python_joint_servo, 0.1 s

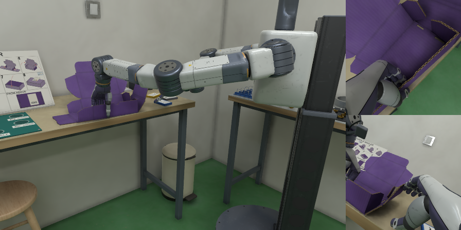R joints 80 18 -106 110 -3 -95 120, 591 12 901, 69 13 -71, 72 -24 65, 71, tips 15 4 125, 20 91 125, 4 90 125, -13 89 122, -28 91 108. L joints 75 19 -61 40 70 -79 -26, 712 209 835, -25 23 -94, -70 63 34, 0, tips 16 -40 122, 21 -54 121, 5 -54 122, -12 -60 120, -28 -59 109. Torso joints 611. Camera 89 1115 1186, 32 -90 -31, -94 -34 3
right.servo_j([1.400, 0.310, -1.847, 1.920, -0.061, -1.656, 2.100])
right.gripper.move(0.071)
right.move_thumb(0.015, 0.004, 0.125)
right.move_index(0.020, 0.091, 0.125)
right.move_middle(0.004, 0.090, 0.125)
right.move_ring(-0.013, 0.089, 0.122)
right.move_little(-0.028, 0.091, 0.108)
left.servo_j([1.311, 0.329, -1.063, 0.706, 1.217, -1.372, -0.451])
left.gripper.move(0.000)
left.move_thumb(0.016, -0.040, 0.122)
left.move_index(0.021, -0.054, 0.121)
left.move_middle(0.005, -0.054, 0.122)
left.move_ring(-0.012, -0.060, 0.120)
left.move_little(-0.028, -0.059, 0.109)
torso.move(0.611)

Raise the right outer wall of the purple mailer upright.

right.servo_j([1.365, 0.237, -1.823, 1.771, -0.111, -1.678, 2.147])
right.gripper.move(0.072)
right.move_index(0.020, 0.092, 0.125)
right.move_ring(-0.013, 0.090, 0.122)
left.servo_j([1.296, 0.316, -1.072, 0.658, 1.216, -1.366, -0.484])
left.move_thumb(0.018, -0.059, 0.113)
left.move_index(0.020, -0.048, 0.120)
left.move_middle(0.004, -0.056, 0.122)
left.move_ring(-0.012, -0.063, 0.121)
left.move_little(-0.027, -0.060, 0.109)
